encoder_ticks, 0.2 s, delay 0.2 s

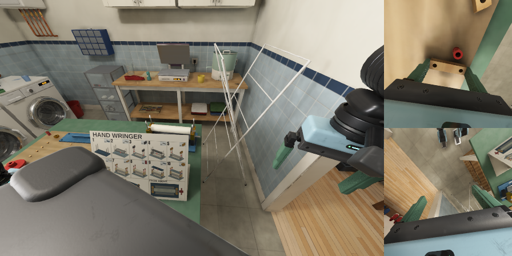R joints 101 29 -62 116 -76 115 -90, 346 -116 1193, 0 0 -100, 0 100 0, 110. L joints 126 120 -131 52 -88 68 -132, -13 818 844, 0 -1 -100, -93 -38 1, 81. Torso joints 506. Base. Head 27 40. Camera 105 39 1441, 68 35 -64, 45 -89 0
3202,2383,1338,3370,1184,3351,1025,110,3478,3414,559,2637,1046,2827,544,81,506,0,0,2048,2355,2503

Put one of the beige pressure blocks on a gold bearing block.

3202,2383,1338,3370,1184,3351,1025,110,3395,3422,648,2690,1051,2857,567,69,506,0,0,2048,2355,2502
